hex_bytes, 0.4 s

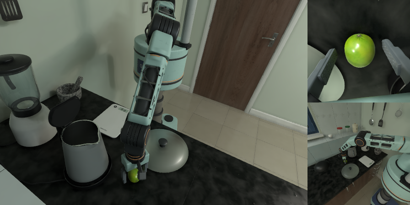R -22 637 377, 0 100 0, -85 0 -53, 77. Camera 662, 5 60 80, 100 -8 0

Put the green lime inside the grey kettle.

8067FB8248008007FE096
